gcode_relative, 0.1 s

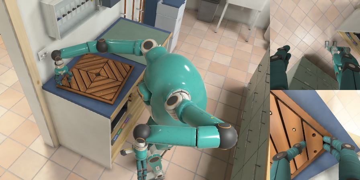R 624 -375 42, -5 -1 -100, 98 17 -5, 44, tips 0 -32 145, 12 29 147, -12 29 147. L 301 415 224, 0 -1 -100, 0 -100 1, 126, tips 0 75 145, 12 -74 147, -12 -74 147. Base. Camera 493 887 1209, -21 -67 -71, -97 24 6

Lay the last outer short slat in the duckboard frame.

T1 G91 G1 X0.0 Y0.0 Z0.0 A0.0 B0.0 C0.0 S49.0
